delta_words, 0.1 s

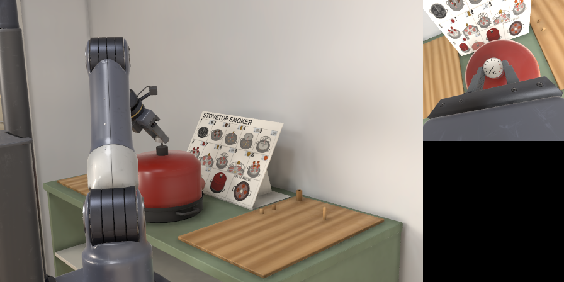R -171 320 1606, 52 74 43, 63 1 -78, 42. Base. Camera 562, -1 20 98, 100 3 0

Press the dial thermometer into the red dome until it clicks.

R down 8 tipaway 0 close 12 B500500500
